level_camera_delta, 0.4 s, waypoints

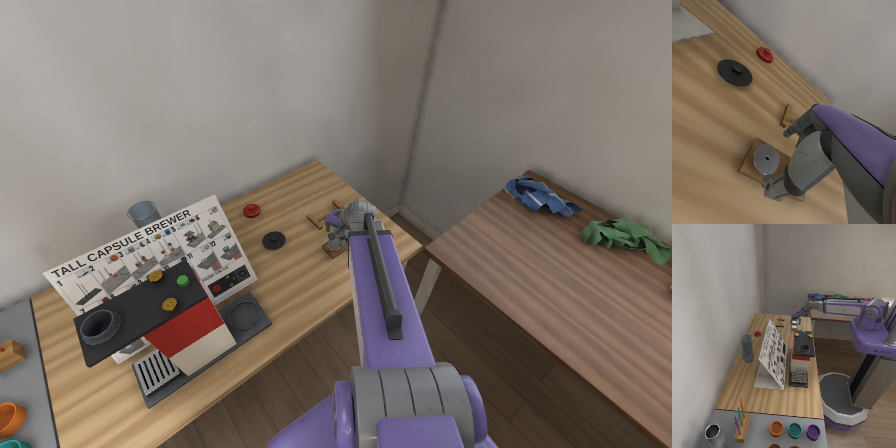R -5 826 670, 0 100 0, -54 0 84, 39, tips 15 8 122, 16 87 123, 6 36 87, -8 32 78, -18 32 70. Base. Camera 894, 0 75 66, 100 0 0

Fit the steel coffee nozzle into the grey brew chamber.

R498535499500501501497t500502500i500497500m501500501r500500500l500500501 B500500500
